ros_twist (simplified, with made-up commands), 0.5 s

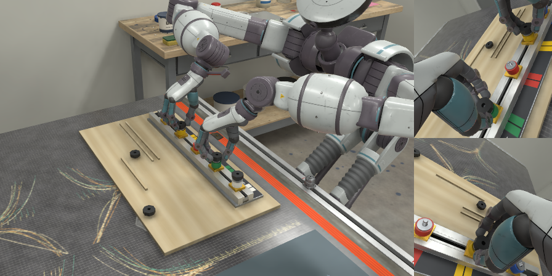R 690 -97 91, 3 1 -100, 99 -12 3, 23, tips 21 37 153, 34 81 154, 9 80 154. L 693 126 91, 4 -1 -100, -79 62 -3, 23, tips 21 -35 153, 34 -80 154, 9 -78 154. Base. Camera 1296 1041 806, -45 -73 -52, -85 52 1

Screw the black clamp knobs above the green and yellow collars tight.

right_twist: {linear: {x: 0.000, y: 0.004, z: -0.001}, angular: {x: -0.01, y: 0.00, z: -1.73}}
right_gripper: {position: 0.008}
right_thumb: {thumb_x: 0.000, thumb_y: 0.000, thumb_z: 0.000}
right_index: {index_x: 0.000, index_y: 0.000, index_z: 0.000}
right_middle: {middle_x: 0.000, middle_y: 0.000, middle_z: 0.000}
left_twist: {linear: {x: 0.003, y: 0.001, z: 0.000}, angular: {x: 0.01, y: 0.01, z: -1.28}}
left_gripper: {position: 0.008}
left_thumb: {thumb_x: 0.000, thumb_y: 0.000, thumb_z: 0.000}
left_index: {index_x: 0.000, index_y: 0.000, index_z: 0.000}
left_middle: {middle_x: 0.000, middle_y: 0.000, middle_z: 0.000}
cmd_vel: {linear: {x: 0.000, y: 0.000}, angular: {z: 0.000}}
